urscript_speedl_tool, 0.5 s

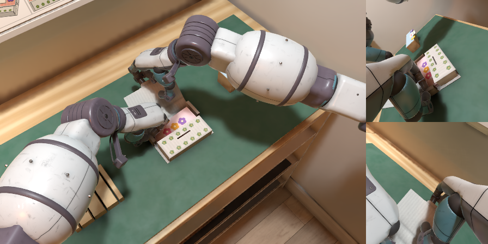R -100 708 556, -7 100 -7, -80 -1 60, 28, tips 24 25 134, 24 92 135, 8 54 93. L -109 756 441, -5 99 15, -78 5 -63, 0, tips 24 -44 133, 27 -69 135, 9 -55 79. Base. Camera 1579, -2 84 54, 100 2 0

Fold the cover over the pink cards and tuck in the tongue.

speedl(in_tool([0.007, -0.017, -0.019, -0.13, 0.00, 0.10]), a=5) # right
rq_move(204) # right
set_thumb([0.000, 0.006, -0.002]) # right
set_index([0.000, -0.003, -0.001]) # right
set_middle([0.000, 0.000, 0.000]) # right
speedl(in_tool([0.000, 0.000, 0.000, 0.00, 0.00, 0.00]), a=5) # left
rq_move(255) # left
set_thumb([0.000, 0.000, 0.000]) # left
set_index([0.000, 0.000, 0.000]) # left
set_middle([0.000, 0.000, 0.000]) # left
set_base([0.000, 0.000, 0.000])
